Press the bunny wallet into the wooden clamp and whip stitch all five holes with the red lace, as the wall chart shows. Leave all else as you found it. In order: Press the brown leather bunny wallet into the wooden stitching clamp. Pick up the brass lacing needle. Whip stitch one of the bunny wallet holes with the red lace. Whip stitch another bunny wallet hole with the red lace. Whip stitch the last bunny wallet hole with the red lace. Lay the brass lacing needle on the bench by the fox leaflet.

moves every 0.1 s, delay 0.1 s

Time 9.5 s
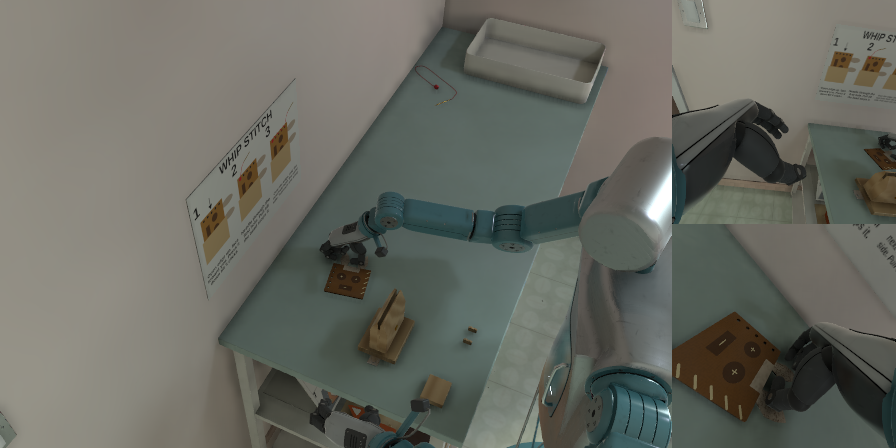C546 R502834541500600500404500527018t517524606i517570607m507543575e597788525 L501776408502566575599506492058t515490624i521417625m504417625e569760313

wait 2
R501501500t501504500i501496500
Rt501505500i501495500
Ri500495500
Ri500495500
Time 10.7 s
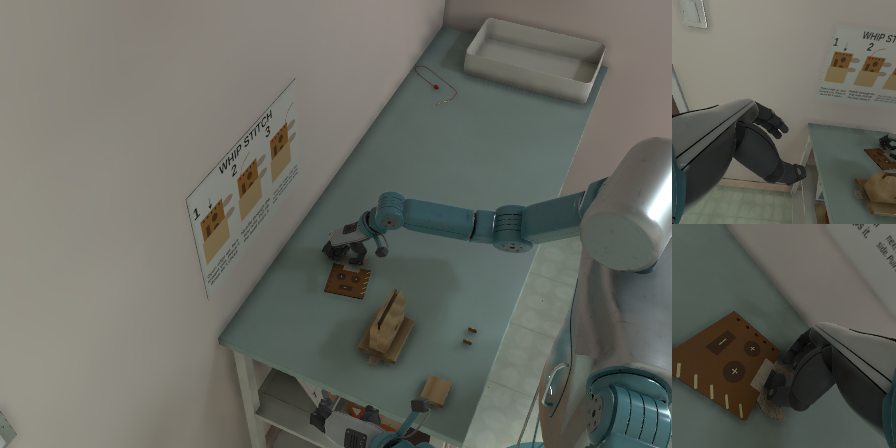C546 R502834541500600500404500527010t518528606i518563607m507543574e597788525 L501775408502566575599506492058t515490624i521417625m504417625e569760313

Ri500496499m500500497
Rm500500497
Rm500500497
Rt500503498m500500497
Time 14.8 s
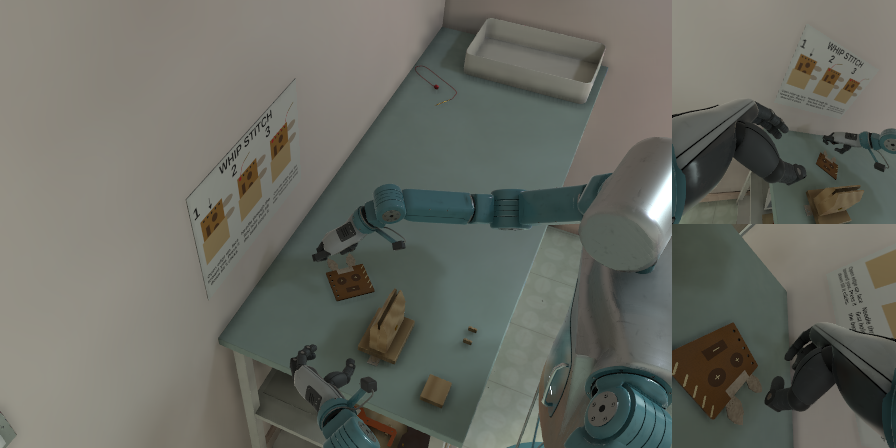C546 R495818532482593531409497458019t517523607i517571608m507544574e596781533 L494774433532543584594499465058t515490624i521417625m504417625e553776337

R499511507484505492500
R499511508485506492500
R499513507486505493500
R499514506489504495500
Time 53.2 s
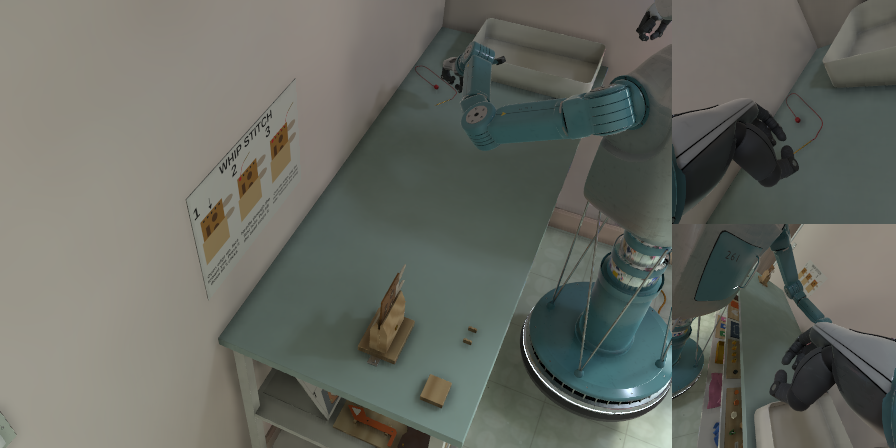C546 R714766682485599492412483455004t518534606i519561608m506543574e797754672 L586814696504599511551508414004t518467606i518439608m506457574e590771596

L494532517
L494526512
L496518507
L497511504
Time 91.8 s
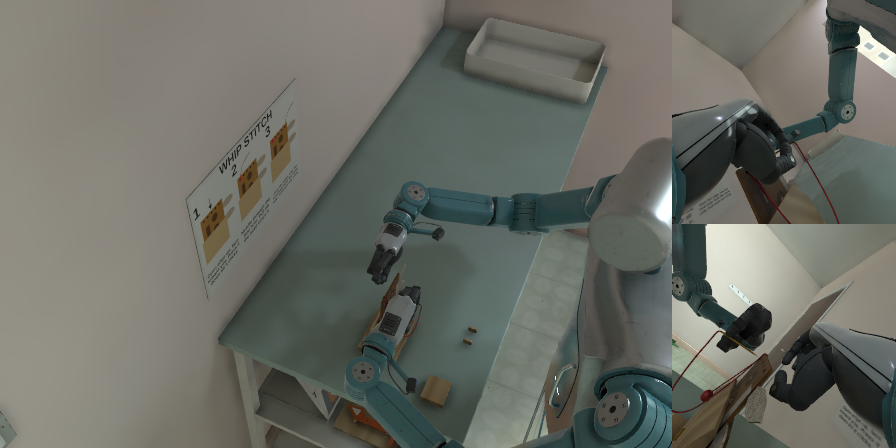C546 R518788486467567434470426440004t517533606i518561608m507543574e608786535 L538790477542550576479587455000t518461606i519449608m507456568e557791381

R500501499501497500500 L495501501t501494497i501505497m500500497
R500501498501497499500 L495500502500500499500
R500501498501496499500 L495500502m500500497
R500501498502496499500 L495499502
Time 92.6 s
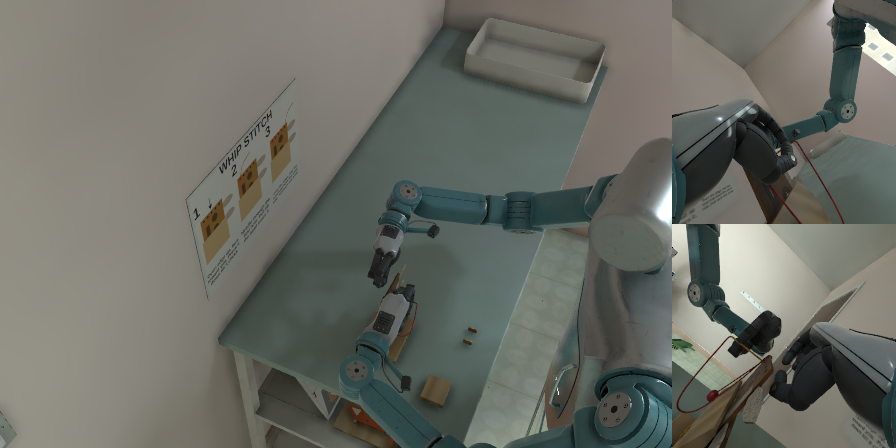C546 R518788484472569433473427437004t517533606i518561608m507543574e604785534 L535790478543549576481587455000t519461606i519449608m507455563e556790383

hold
hold
hold
R501497503 L503500499
R502494505501500500500 L506500498
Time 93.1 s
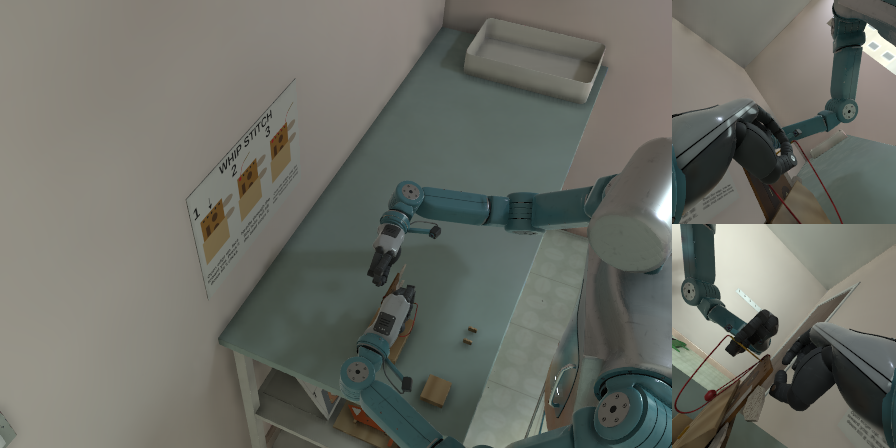C546 R518788485471568433473427438004t517533606i518561608m507543574e605785534 L535790478543549576481587454000t519461606i519449608m507455563e556791382

R502493505504500498500 L507501498
R502493503508501496500 L506501498
R501494500512501495500
R500496497515501494500
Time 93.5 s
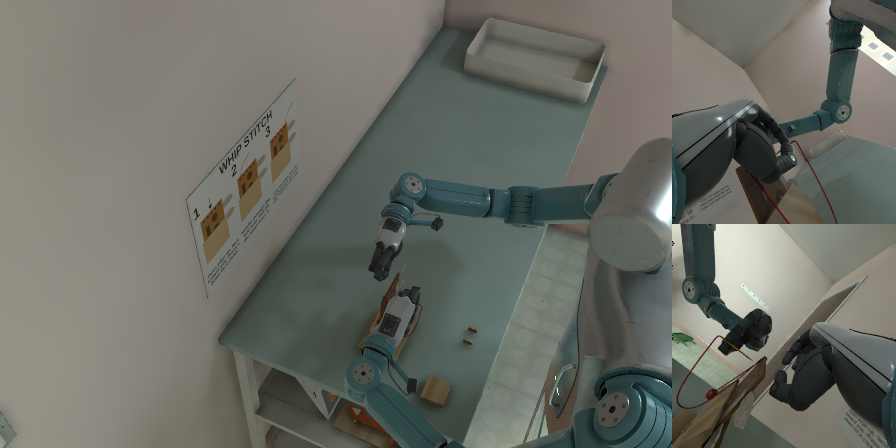C546 R519786487473574439469433432004t517533606i518561608m507543574e605783537 L538790477542549576481587454000t519461606i519449608m507455563e558792381

R500497495516501493500
R499497496517501492500
R499497496517501493500
R499497495516502493500
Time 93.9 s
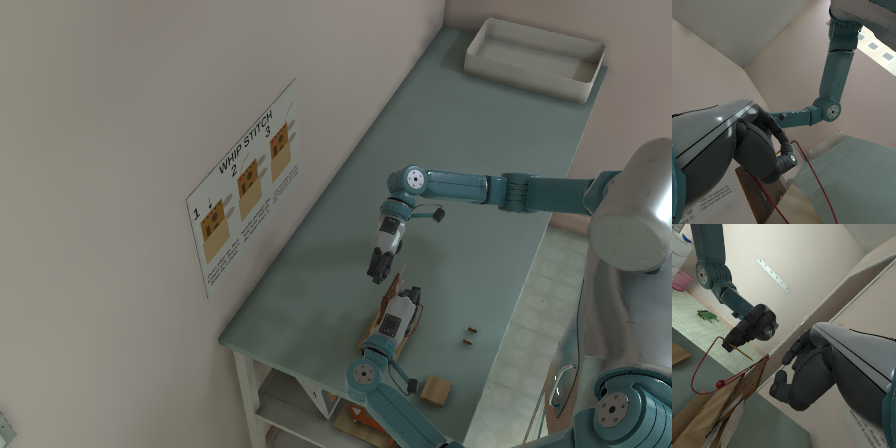C546 R519785486482589458462454419004t517533606i518561608m507543574e601775541 L538790477543549576481587454000t519461606i519449608m507455563e558792380

R500498495516502493500
R500498495516501493500
R499498496514501494500
R499498497511501495500
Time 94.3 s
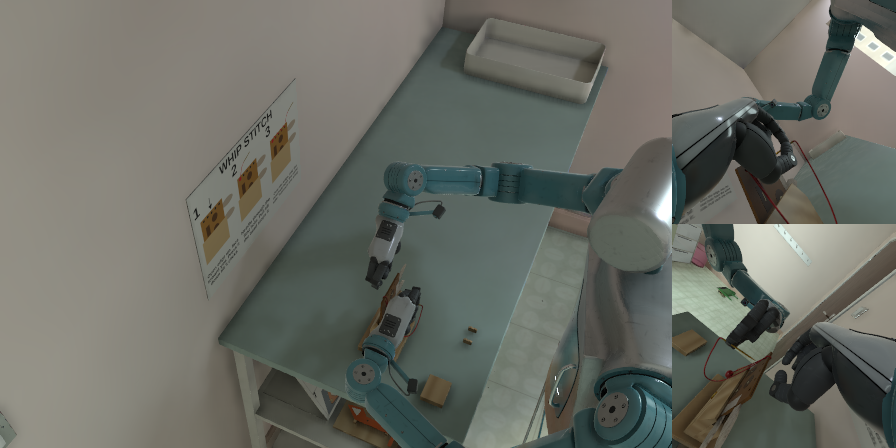C546 R519784485490598480457478412004t517533606i518561608m507543574e594768542 L538790477543549576481587454000t519461606i519449608m507455563e558792380

R500499499506501497500
hold
hold
hold
hold
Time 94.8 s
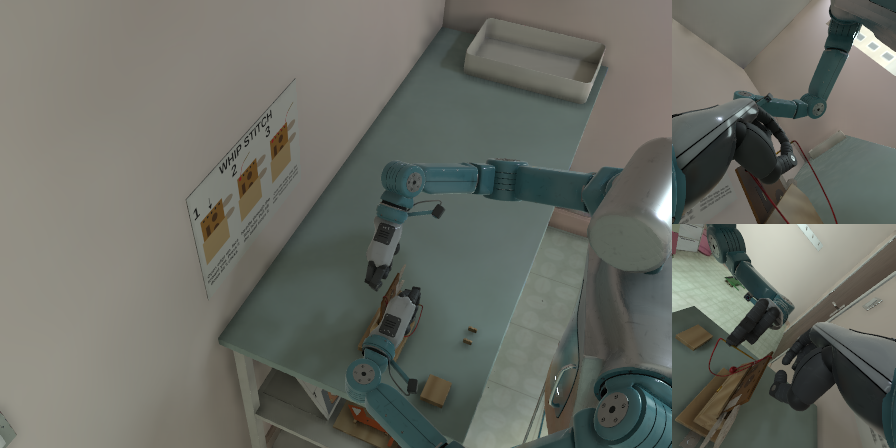C546 R519784484494599488455486412004t517533606i518561608m507543574e591764541 L538790477543549576481587454000t519461606i519449608m507455563e558792380

R500501500497500502500
R500502501493500504500
R500503503488500506500
R500504503484499507500
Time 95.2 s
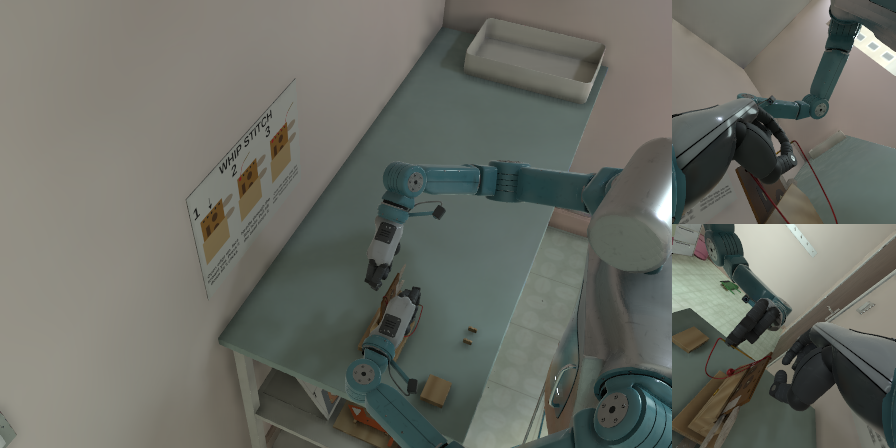C546 R519785484490598481456479413004t517533606i518561608m507543574e593766541 L538790477543549576481587454000t519461606i519449608m507455563e558792380

R500504503483499508500
R499505503483500509500
R499505504483500509500
R500506503482500508500
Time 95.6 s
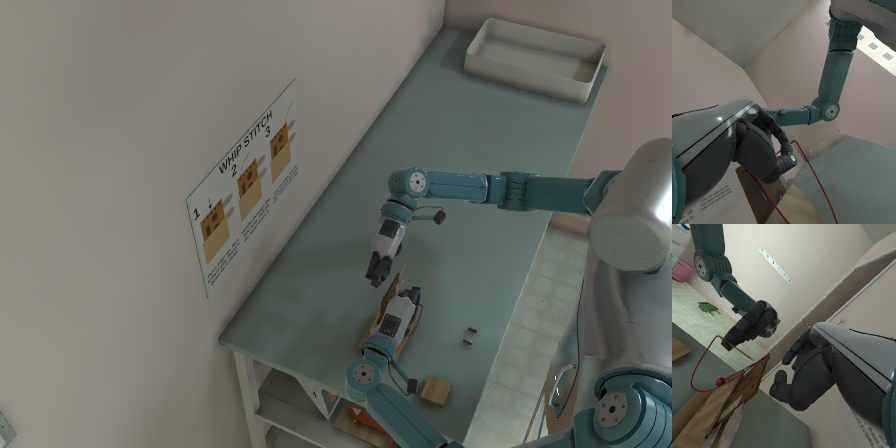C546 R519786485479588458461453421004t517533606i518561608m507543574e600774542 L538790477543549576481587454000t519461606i519449608m507455563e558792380

R500505503482500508500e514519492
R499506502483500508500
R499505502487500507500
R500504501490500505500
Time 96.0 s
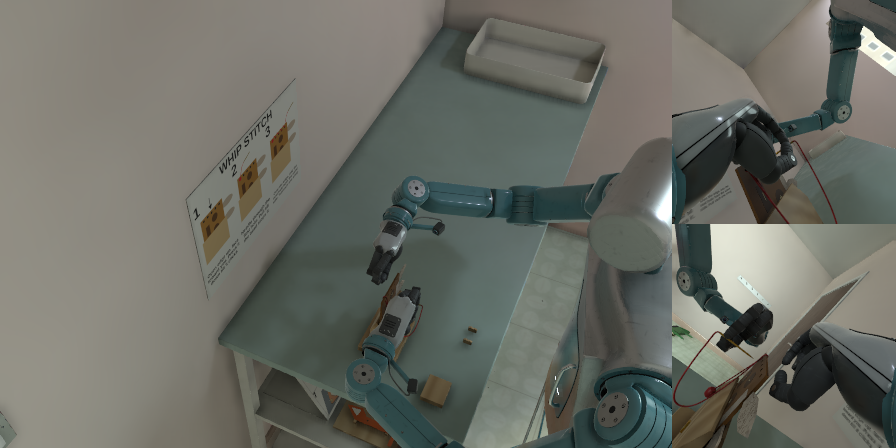C546 R518787485469572438468431435004t517533606i518561608m507543574e606783538 L538790477543549576481587454000t519461606i519449608m507455563e558792380

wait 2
R500500500500500500500
hold
R500500500 Lt499494497
hold
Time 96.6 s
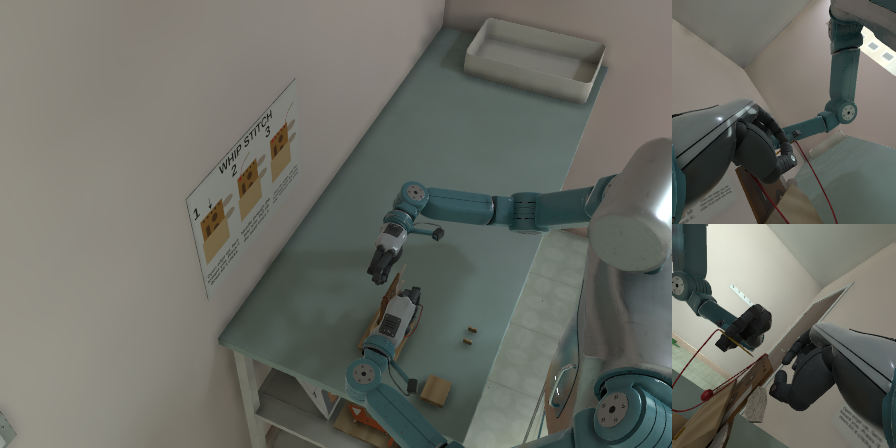C546 R518788486467567434470426440004t517533606i518561608m507543574e608786535 L538790477543549576481587454000t519461606i519449608m507455563e558792380

hold
L500499500
L498498501
R500500499500499500500 L497498502
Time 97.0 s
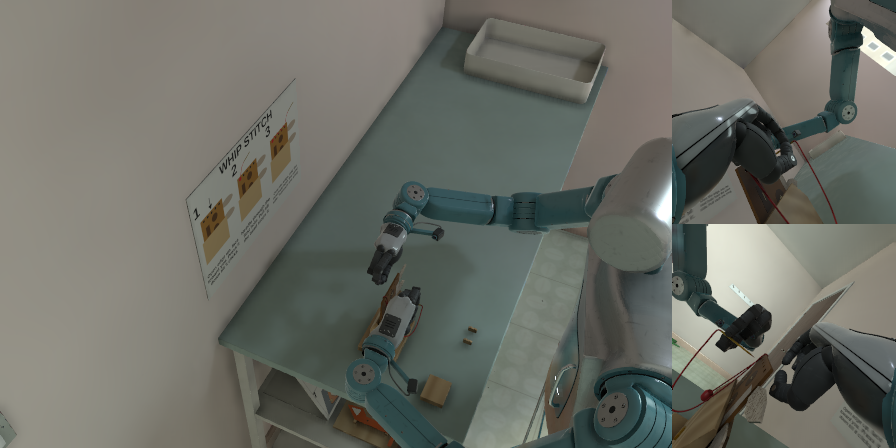C546 R518788486467567434470426440004t517533606i518561608m507543574e608786535 L538790477543549576481587454000t519461606i519449608m507455563e558792380

R500500499500498499500 L496497502
R500501499501497499500 L496498502
R500501498501497499500 L495498502
R500501498501496498500 L495499502
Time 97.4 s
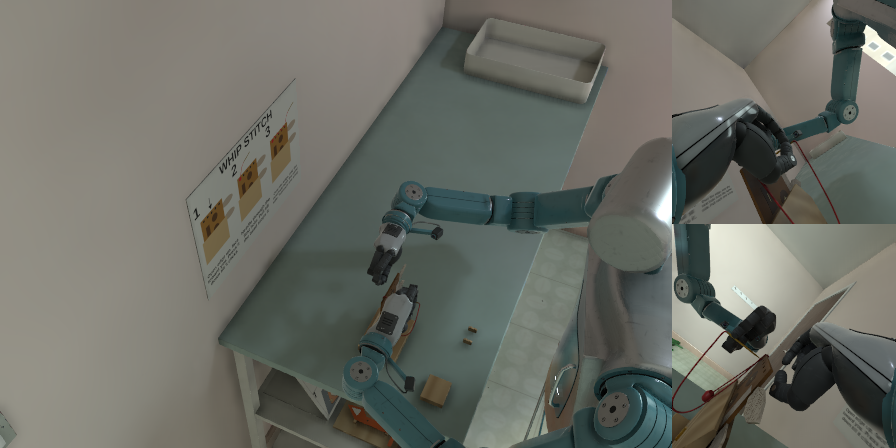C546 R518788485469568433471426439004t517533606i518561608m507543574e606785535 L536789478543549576481587454000t519461606i519449608m507455563e557791382

R500501497502495498500 L495500502
R499501497502495498500 L495501502499499500500
R500502496502494498500 L495501502499497500500
R500502496502492497500 L495500502500496500500
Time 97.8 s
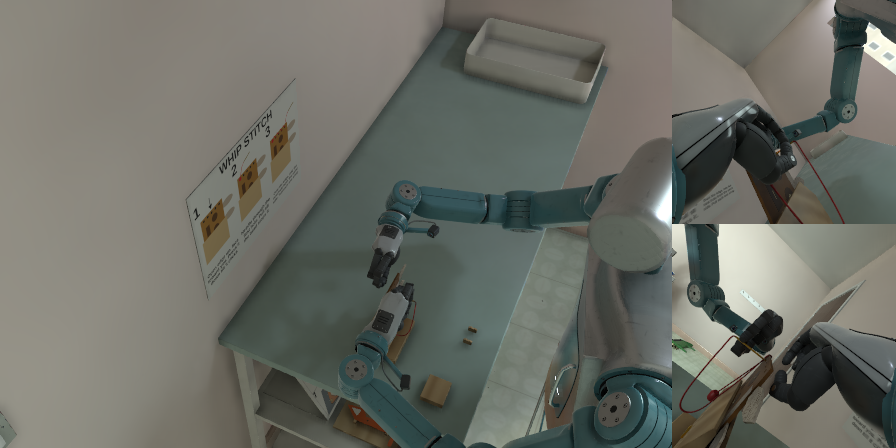C546 R518789484475570433473428435004t517533606i518561608m507543574e603783535 L534789479542549576481587454000t519461606i519449608m507455563e556790383

R500502495502492497500 L495500502500495500500
R499502495503492497500 L495500502500495500500
R500502495503492497500 L496500502500495500500
R500502495502492497500 L496500503500495500500
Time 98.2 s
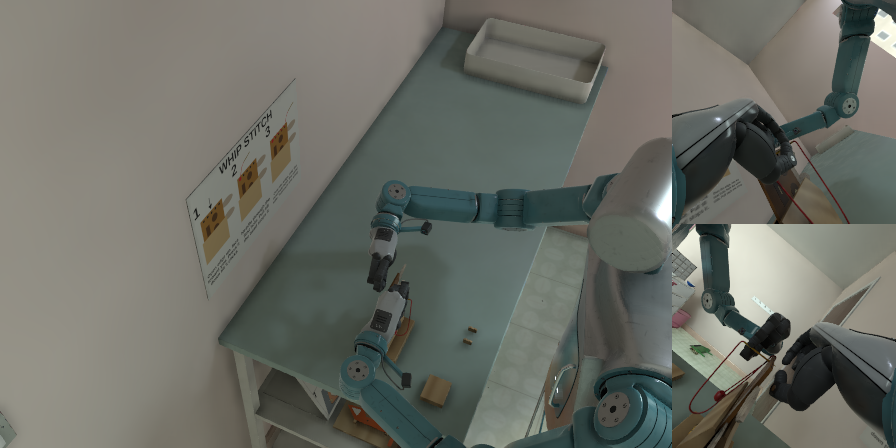C546 R519790482485573433478432430004t517533606i518561608m507543574e597780533 L532789480537550578484587453000t519461606i519449608m507455563e557791383

R500502495502492496500 L496500503500495500500
R500502495503492497500 L496500502500495500500
R500501496503493498500 L496500502500496500500
R500501497502495498500 L497500501500497500500
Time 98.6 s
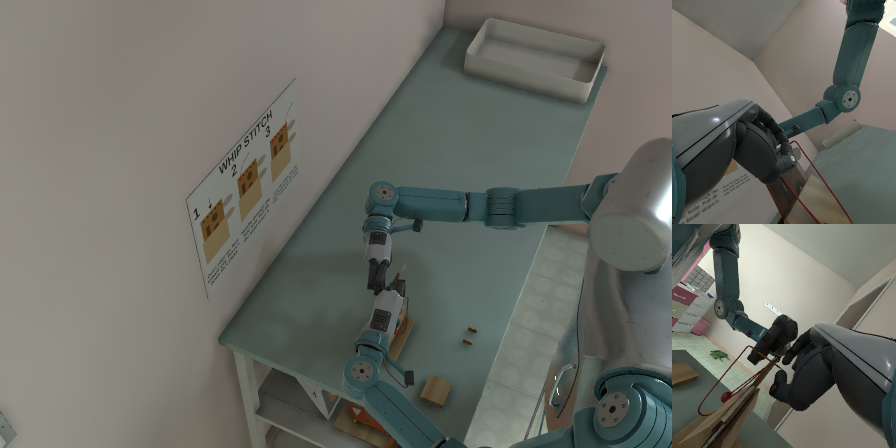C546 R519791480497575434483435426004t517533606i518561608m507543574e591777530 L530789481532550581488587452000t519461606i519449608m507455563e558792382

hold
R500500500
R500500500500500500500
hold
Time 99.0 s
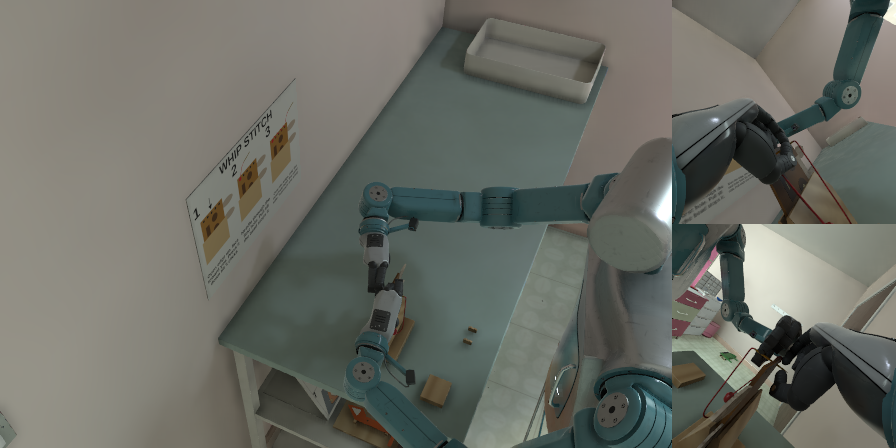C546 R519791479501576436486436424004t517533606i518561608m507543574e588775529 L529789481530550582489587451000t519461606i519449608m507455563e558792381

R500500500i500499500
Rt500504500i501495500
hold
Rt500504500i500495500
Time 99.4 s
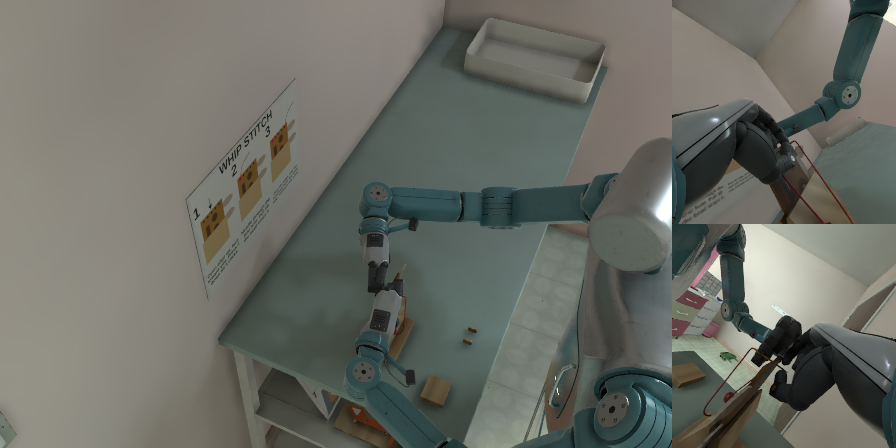C546 R519791479501576436486436424003t517534606i518560608m507543574e588775529 L529789481530550582489587451000t519461606i519449608m507455563e558792381

Ri500495500
Ri500495500
Rt500502500i501495499
Rt500502500i501495498
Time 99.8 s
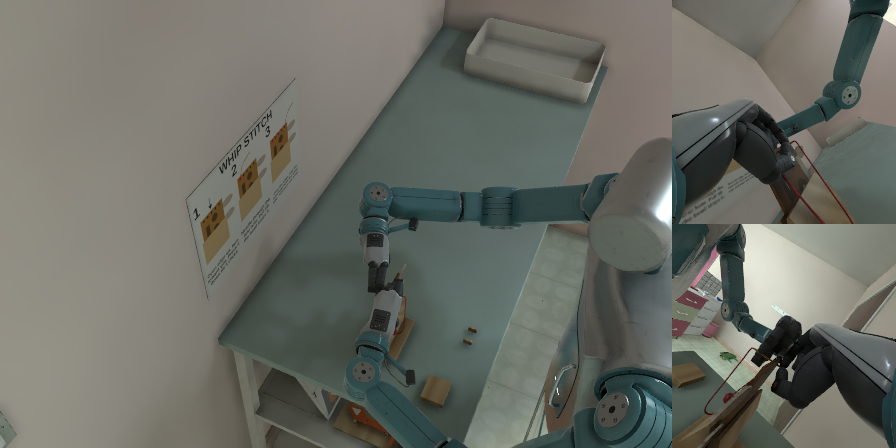C546 R519791479501576436486436424000t517538606i519554608m507543574e588775529 L529789481530550582489587451000t519461606i519449608m507455563e558792381

Rt500500499i500498499
Rt501503498i501496498m500500498
Rt501504498m500500497
Rm500500497
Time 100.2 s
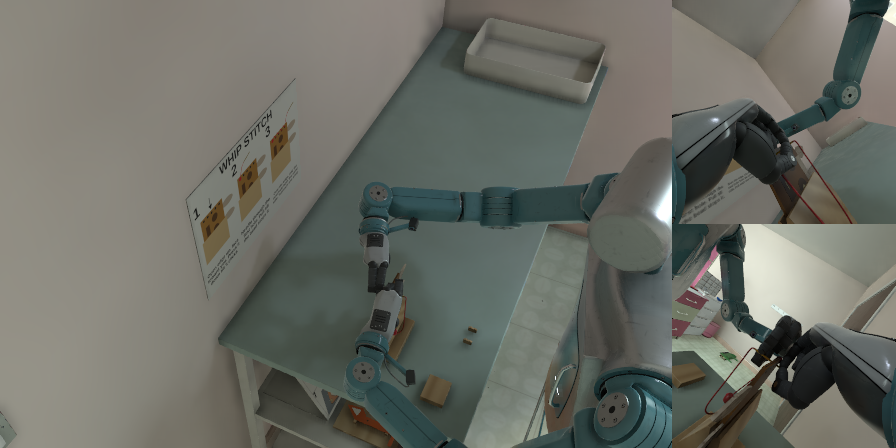C546 R519791479501576436486436424000t517538606i519551608m507543574e588775529 L529789481530550582489587451000t519461606i519449608m507455563e558792381

Ri500497498m500500497
Rt500504498i500496497m500500497
Rt500505498m500500497
Ri501495497m500500497
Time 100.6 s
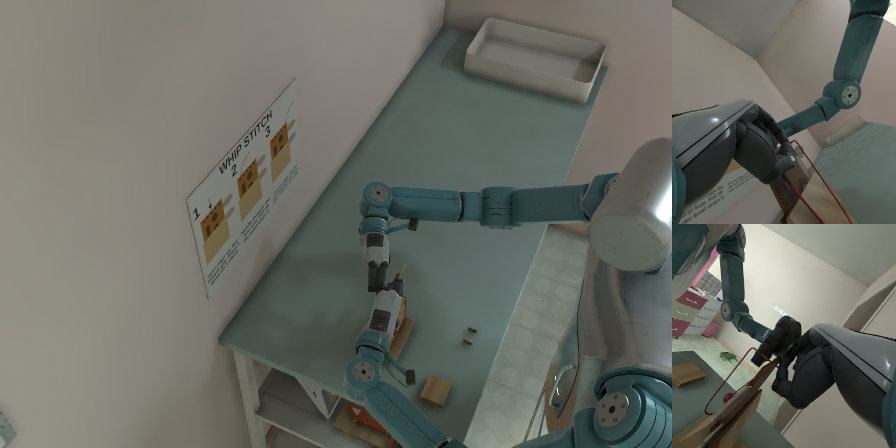C546 R519791479501576436486436424000t518539606i519551608m507543570e588775529 L529789481530550582489587451000t519461606i519449608m507455563e559792381

hold
Rt501503499i501496498m500500497
Lt499496498i501504498
Rm500501500 Lt500499500i500501500
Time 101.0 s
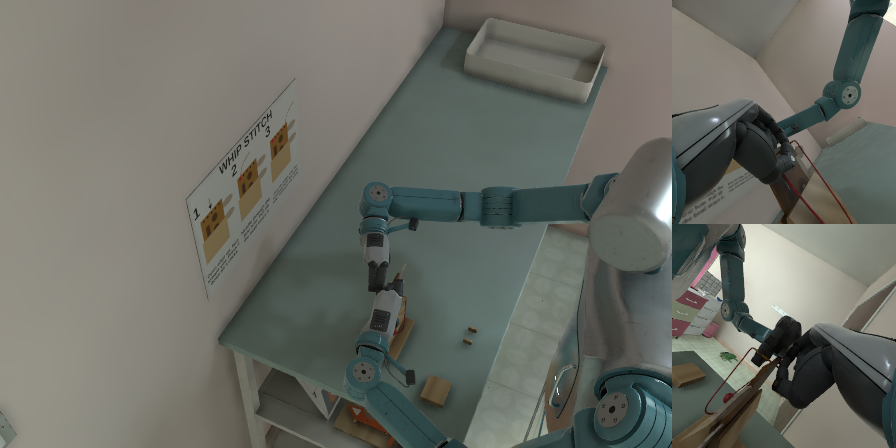C546 R519791479501576436486436424000t517539606i519551608m507543567e588775529 L529789481530550582489587451000t519461606i519449608m507455563e559792381

Lt500501500i500499500
R500501500501500500500 Lt500502500i500498500
Rt500504498 Lt500503500i500497500
R500500500502500500500t500505498i500495497m500500499 Lt500503500i499497500
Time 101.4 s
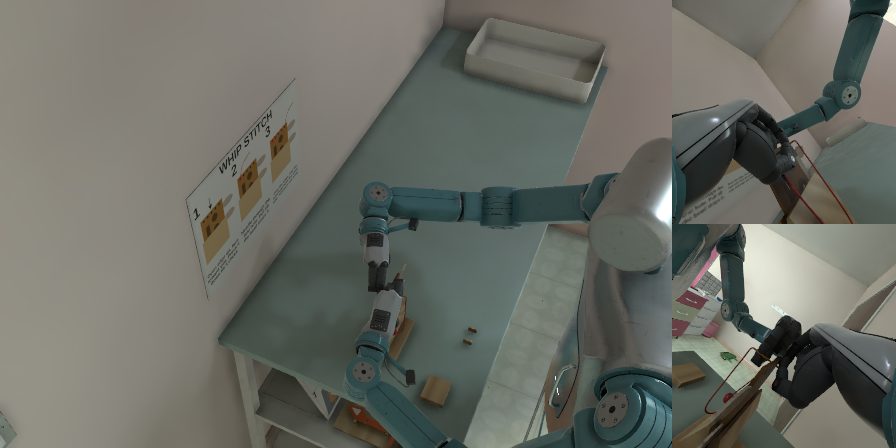C546 R519791479501577436486437424000t518539606i520550608m507544566e588775529 L529789481530550582489587451000t519462607i519448608m507455563e558792381

Lt500507500i499491500m500501503
R498500500501500500500t501506497i501494496m500501498 Lt499511500i498487499m500501506
R495501501501500500500 L499499498t498509499i498487500m499500507
R487501502 L498497495t499506500m499500506
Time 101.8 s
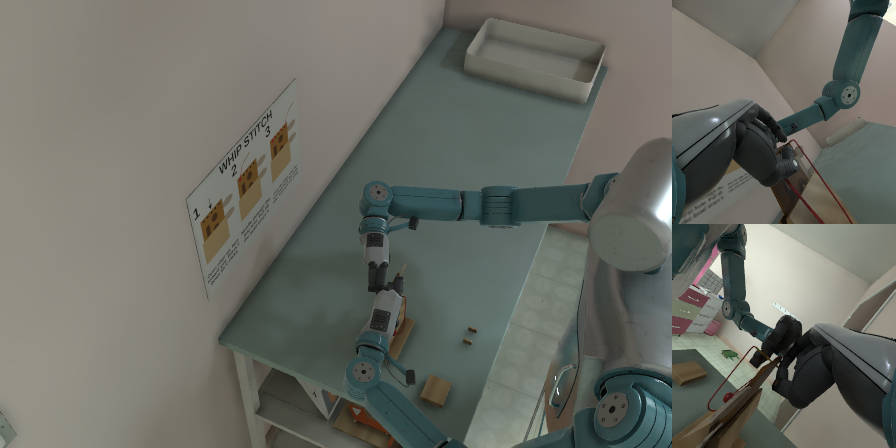C546 R519791479501578437486438423000t518539606i519551608m507544565e588774529 L529789481530550582489587451006t518469607i518439608m507456566e558792382

R481500503t501504498i501495497m500500499 L497495492m500500505
R477498504500500501500 L497494490m500500504
R478494506501500504500m500499501 L499494489497502501500
R484487509501502509500 L503494489493504503500
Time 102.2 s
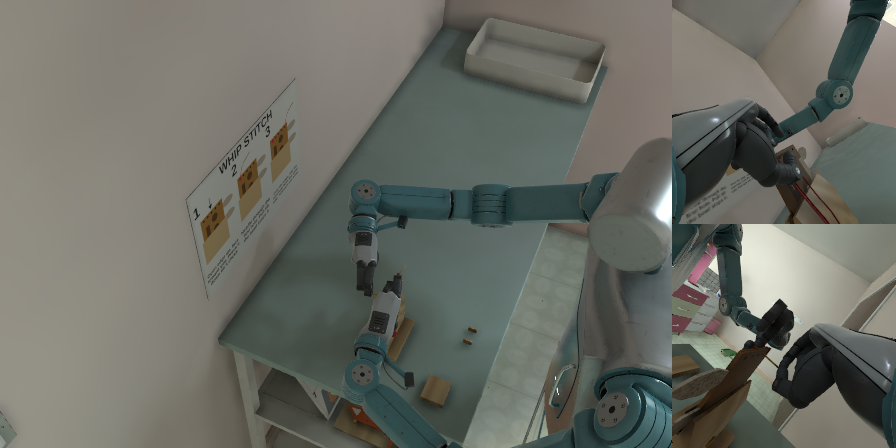C546 R512791481501578438486438423000t518539606i519550608m507545564e581769525 L528787478530550582489587451016t517475606i517432608m506457573e558792379

R490480511501503514500 L507494491489507504500
R493477513502504518500t500506497m500500499 L509494492487508504500
R494475513502504519500 L509494491486509505500e480481489
R496473512501504519500e512502517 L509495491486508505500i500500499e481480491
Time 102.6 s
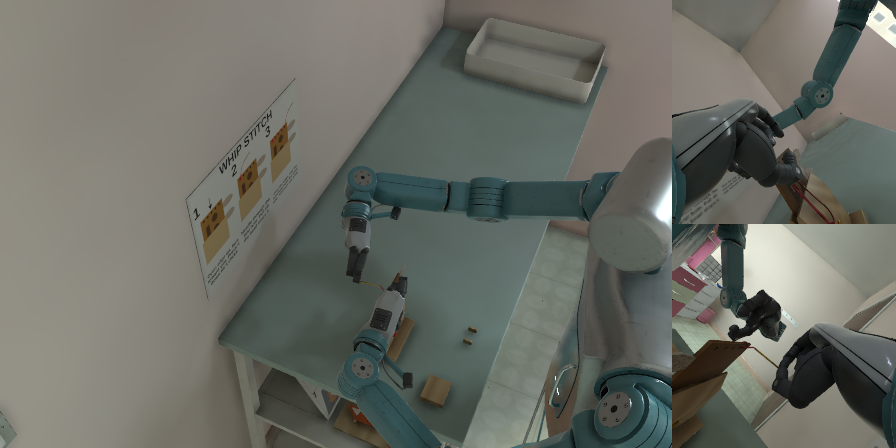C546 R506784485485578440495438421000t518539606i519550608m507544565e581766527 L530785474533562571480578441016t518475606i517431608m506456574e553788375

R497469512500504519500e512500517 L509496493488508504500
R500464513501504519500t501506497i501494496m500501499 L508497496490506503500
R502460514501504518500 L506498497492505503500
R504457514501504519500 L505498497493504503500
